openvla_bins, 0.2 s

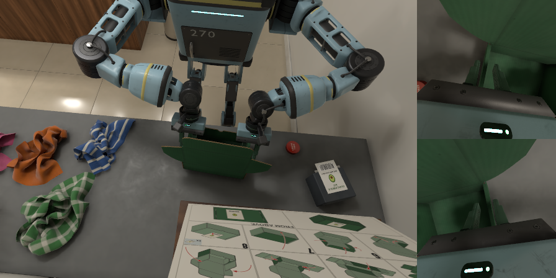R -78 24 872, -11 79 60, -98 -17 5, 30. L 143 61 861, -9 80 59, -98 -16 7, 30. Base. Camera 896, 3 -44 -90

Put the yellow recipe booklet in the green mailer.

128 127 126 128 128 128 69 128 126 126 128 128 128 69 128 128 128
